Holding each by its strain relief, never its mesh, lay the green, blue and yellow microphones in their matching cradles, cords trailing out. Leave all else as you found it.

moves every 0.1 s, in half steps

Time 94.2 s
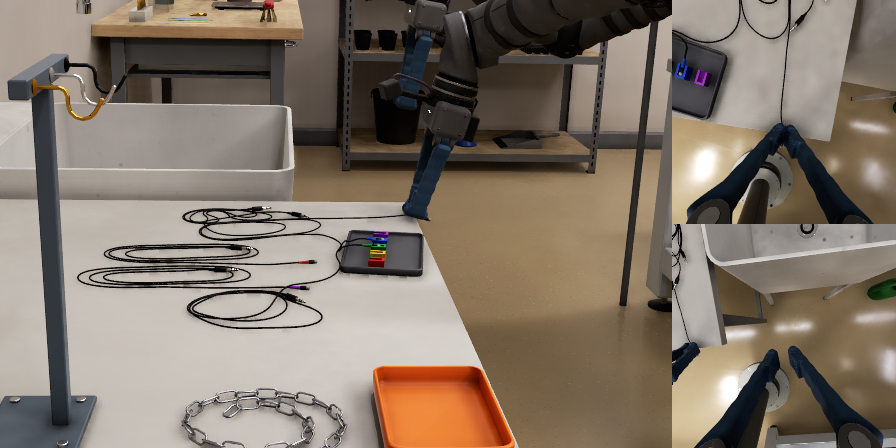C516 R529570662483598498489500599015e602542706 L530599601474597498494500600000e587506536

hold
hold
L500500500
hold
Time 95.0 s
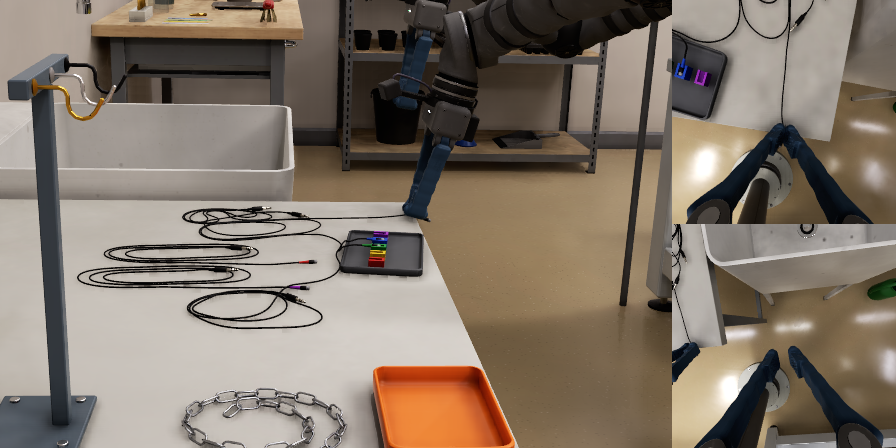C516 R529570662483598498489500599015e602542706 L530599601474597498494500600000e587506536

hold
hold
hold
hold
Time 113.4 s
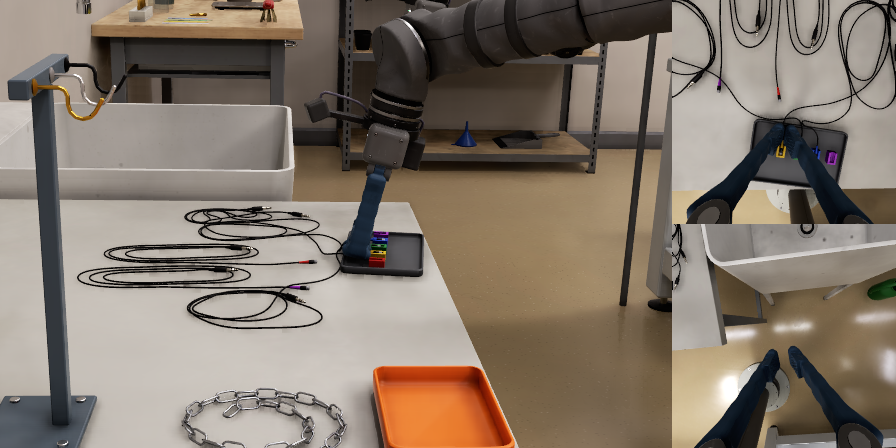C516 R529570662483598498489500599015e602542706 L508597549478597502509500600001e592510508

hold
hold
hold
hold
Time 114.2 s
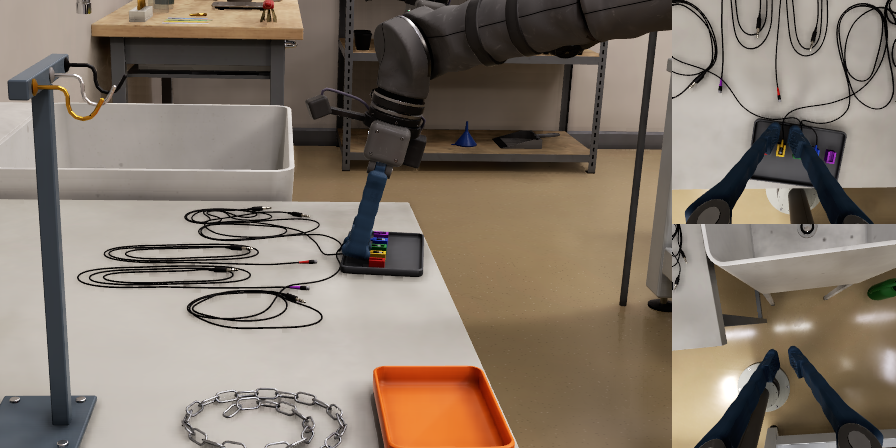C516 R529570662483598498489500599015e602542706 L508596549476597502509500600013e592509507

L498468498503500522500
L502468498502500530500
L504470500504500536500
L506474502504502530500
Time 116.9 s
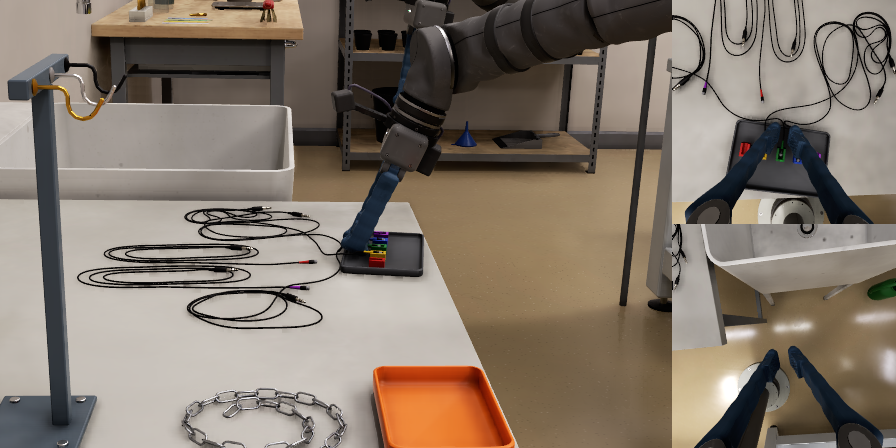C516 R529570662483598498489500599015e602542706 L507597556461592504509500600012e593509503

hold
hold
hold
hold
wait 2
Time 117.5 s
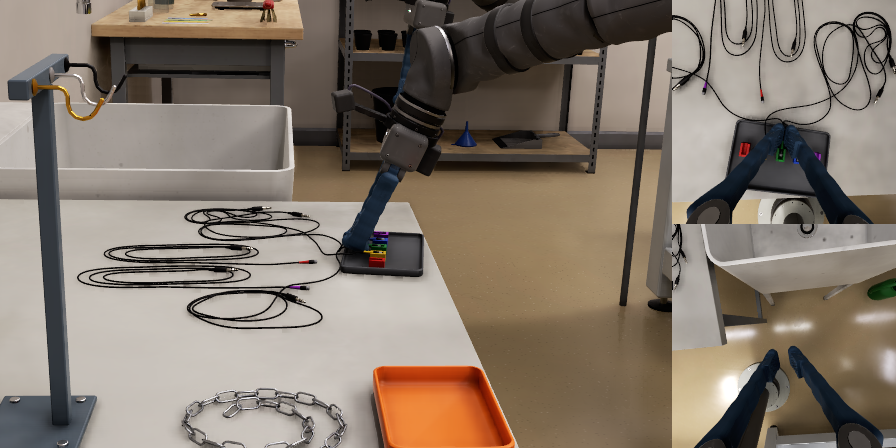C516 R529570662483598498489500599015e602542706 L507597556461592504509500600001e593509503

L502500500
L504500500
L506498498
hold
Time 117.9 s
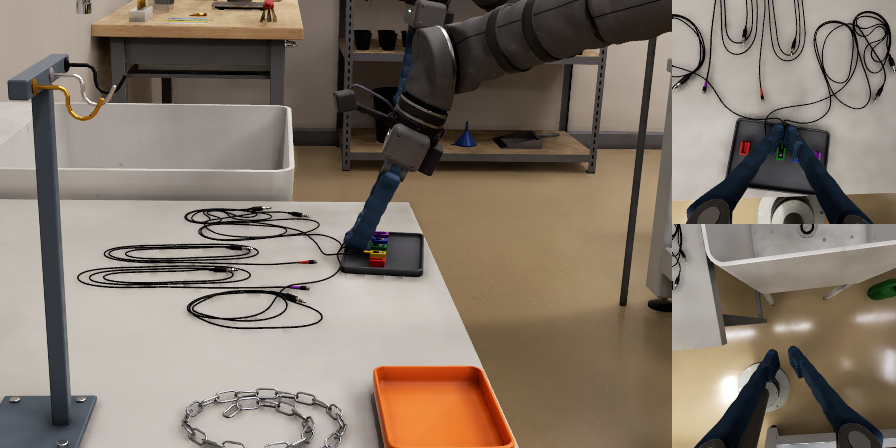C516 R529570662483598498489500599015e602542706 L508597556461592504509500600001e593508503

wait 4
L500500500500500500510
L500502500500500500507
hold
hold
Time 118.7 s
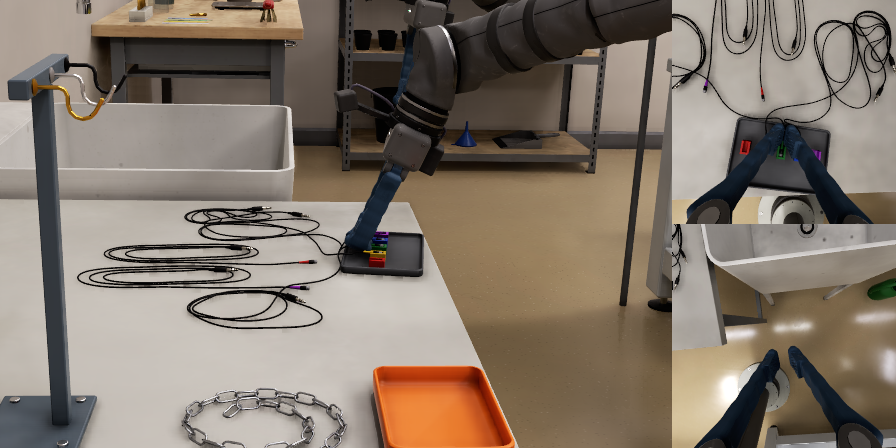C516 R529570662483598498489500599015e602542706 L508597556461592504509500600001e593508502

L500500500
hold
L500492500
L500480500
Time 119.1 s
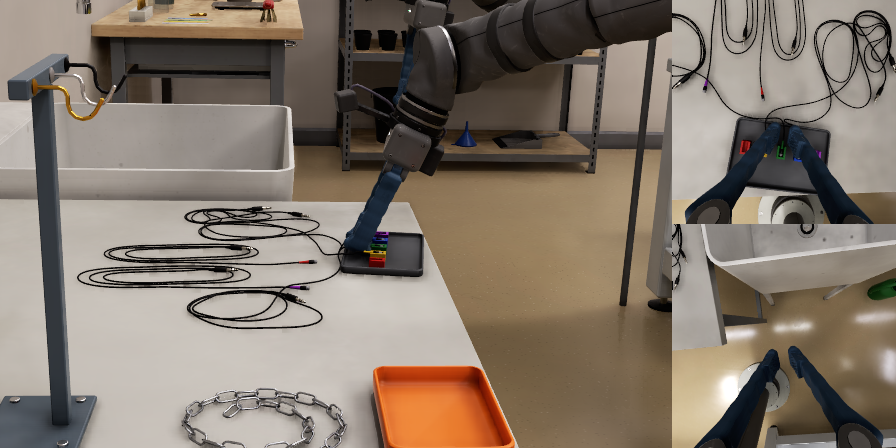C516 R529570662483598498489500599015e602542706 L508596556461592504509500600013e593508502

L502466500500500506500
L506458500501500512500
L506460500501500514500
hold
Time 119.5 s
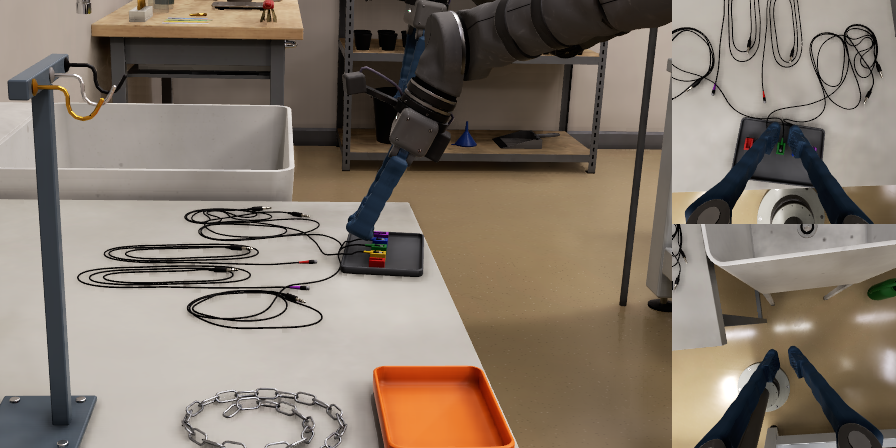C516 R529570662483598498489500599015e602542706 L509590556456590504509500600013e594505499

L502488500
hold
hold
hold
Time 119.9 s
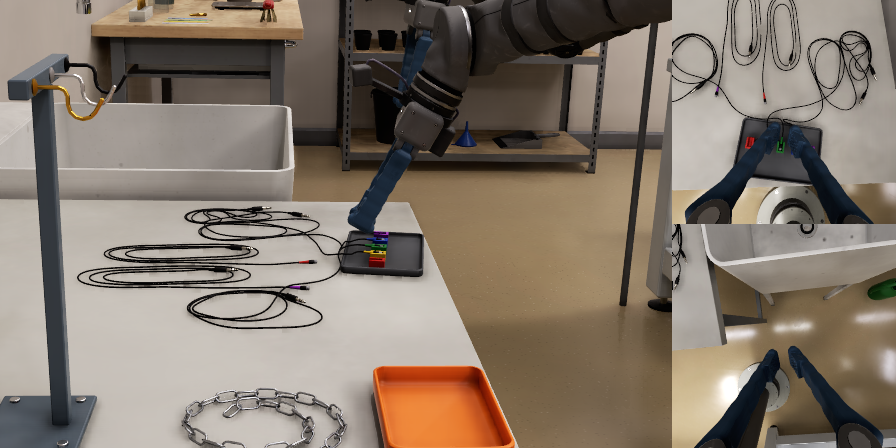C516 R529570662483598498489500599015e602542706 L509589556455589504509500600013e595504498

R500500500500500500540 L500480500500500500540e500482500
R500500500500500500540 L504458500500500498540
R500500500500500500540 L520432503500500494540
R500500500500500500540 L542420504499500486540
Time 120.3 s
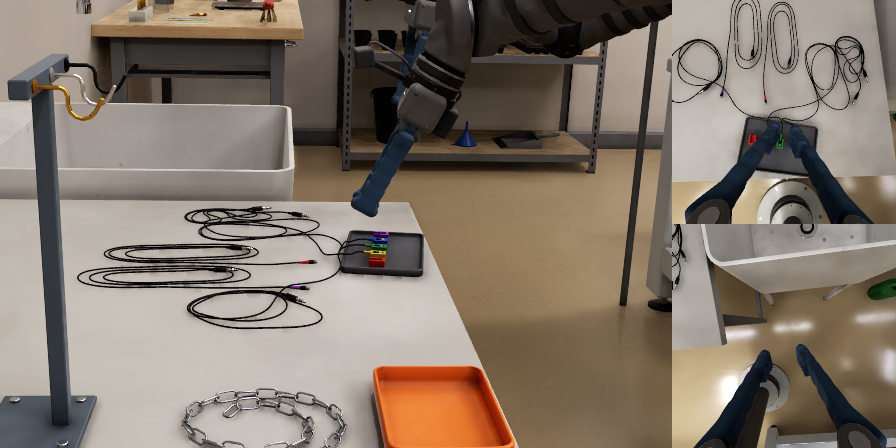C516 R529570662483598498489500599052e602542706 L511582556456590504509500600022e595500497

R500500500500500500540 L568418507497500478540
R500500500500500500540 L592424511497500472540
R500500500500500500540 L603430513498500468540
R500500500500500500540 L606436511498500466540
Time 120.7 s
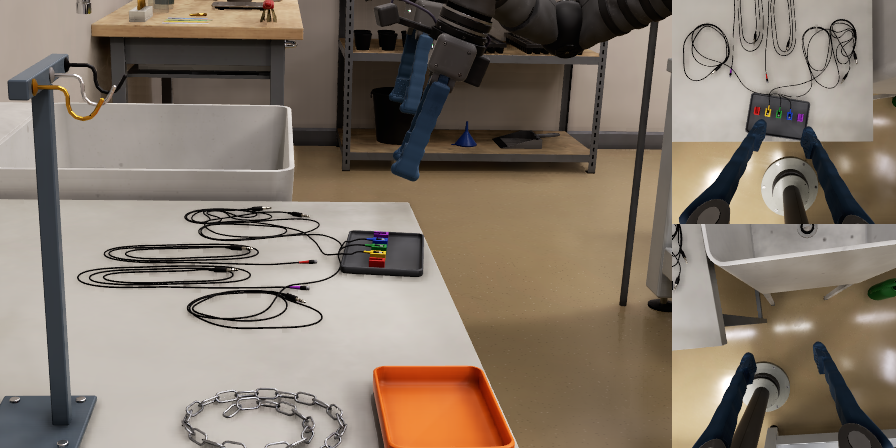C516 R529570662483598498489500599095e602542706 L525569558469595503509500600064e597489494

R500500500500500500534 L592446509498500470540
L574458508497500474540
L548474504497500482531e504466506
L524486503
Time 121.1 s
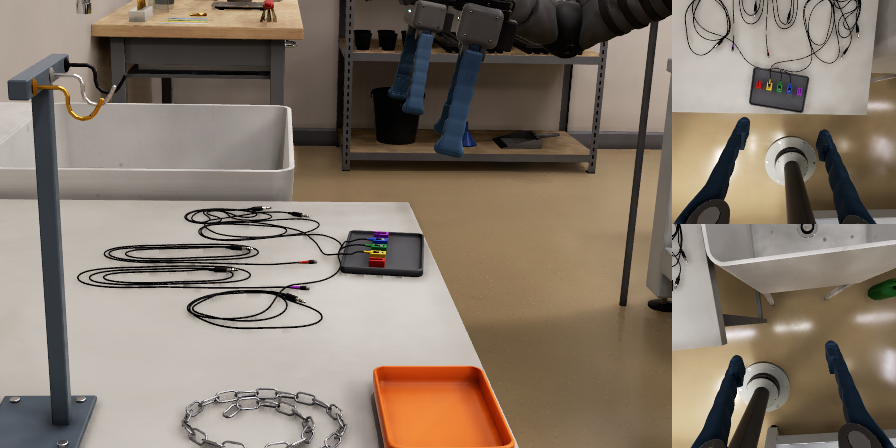C516 R529570662483598498489500599124e602542706 L536563559481598502509500600117e599482493

hold
L502500500500500498500
hold
hold
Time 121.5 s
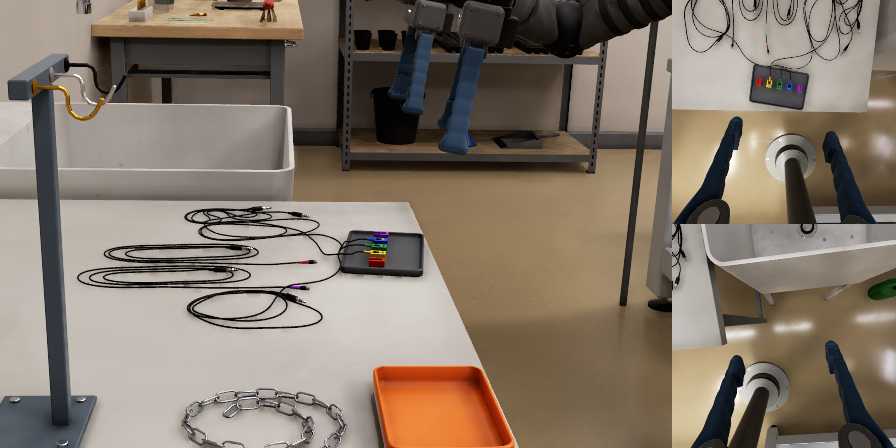C516 R529570662483598498489500599124e602542706 L536562559483598502509500600124e599481494

L500500500
hold
hold
hold
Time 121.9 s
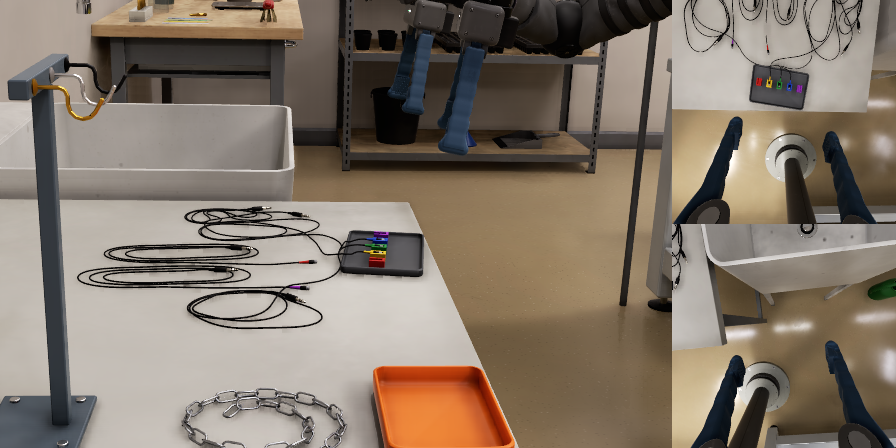C516 R529570662483598498489500599124e602542706 L536562559483598502509500600124e599481494

hold
hold
hold
hold
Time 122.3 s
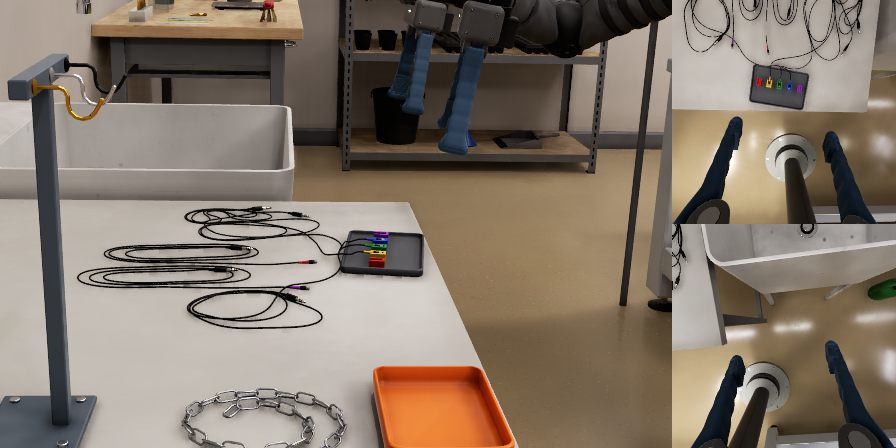C516 R529570662483598498489500599124e602542706 L536562559483598502509500600124e599481494

done
